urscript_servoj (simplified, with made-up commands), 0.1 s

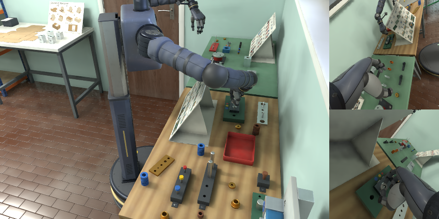R joints 79 53 -106 93 120 -45 -69, 487 -197 889, 0 0 -100, 2 100 0, 8, tips 17 31 106, 18 63 107, 6 44 64, -10 42 58, -22 41 52. L joints 103 90 -98 103 123 -75 -60, 418 400 1093, 0 0 -100, -33 94 0, 57, tips 15 -11 124, 24 -82 125, 6 -83 126, -10 -40 66, -21 -40 59. Torso joints 758. Base. Camera -5 -1329 1672, 9 82 -56, 99 -13 -4
right: servoj([1.3829, 0.9263, -1.8489, 1.6187, 2.0930, -0.7916, -1.2064])
right: rq_move(234)
right: set_thumb([0.017, 0.031, 0.106])
right: set_index([0.018, 0.063, 0.107])
right: set_middle([0.006, 0.044, 0.064])
right: set_ring([-0.010, 0.042, 0.058])
right: set_little([-0.022, 0.041, 0.052])
left: servoj([1.8035, 1.5646, -1.7135, 1.7954, 2.1452, -1.3136, -1.0517])
left: rq_move(105)
left: set_thumb([0.015, -0.011, 0.124])
left: set_index([0.024, -0.082, 0.125])
left: set_middle([0.006, -0.083, 0.126])
left: set_ring([-0.010, -0.040, 0.066])
left: set_little([-0.021, -0.040, 0.059])
set_torso([0.758])
set_base([0.000, 0.000, 0.0000])

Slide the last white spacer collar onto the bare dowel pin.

right: servoj([1.4371, 0.9313, -1.9215, 1.6656, 2.0420, -0.6642, -1.0137])
right: rq_move(245)
right: set_thumb([0.017, 0.032, 0.106])
right: set_index([0.019, 0.059, 0.106])
right: set_middle([0.006, 0.044, 0.065])
right: set_ring([-0.010, 0.042, 0.057])
right: set_little([-0.021, 0.041, 0.052])
left: servoj([1.8037, 1.5644, -1.7136, 1.7945, 2.1455, -1.3140, -1.0523])
left: set_ring([-0.010, -0.040, 0.065])
set_base([0.000, 0.000, 0.0003])
